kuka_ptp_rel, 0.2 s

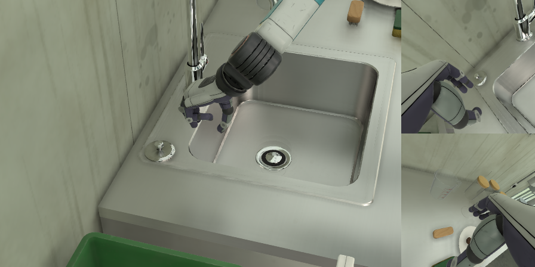R joints 112 15 -92 83 -106 81 -110, 598 46 1192, 0 0 -100, 100 0 0, 93, tips 15 -10 122, 21 103 119, 4 105 123, -13 105 119, -28 101 98. L joints 114 20 103 98 111 64 87, 335 674 1045, 0 -1 -100, -81 -59 1, 40, tips 16 -19 122, 24 -75 123, 6 -73 122, -9 -31 77, -18 -32 70. Torso joints 440. Camera -580 1138 1900, 68 -33 -65, -46 -89 -3

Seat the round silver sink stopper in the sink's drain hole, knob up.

R: PTP_REL {A1 0.02, A2 0.02, A3 0.01, A4 0.06, A5 0.00, A6 0.02, A7 0.03}
L: PTP_REL {A1 -3.72, A2 1.07, A3 2.72, A4 -8.42, A5 -0.40, A6 -6.47, A7 10.53}
L: GRIP(45.3)
L: SET_thumb({thumb_x -0.6, thumb_y 1.7, thumb_z 1.1})
L: SET_index({index_x 0.5, index_y -3.4, index_z 0.0})
L: SET_middle({middle_x 1.0, middle_y -4.3, middle_z 1.0})
L: SET_little({little_x 0.2, little_y 0.1, little_z 1.0})
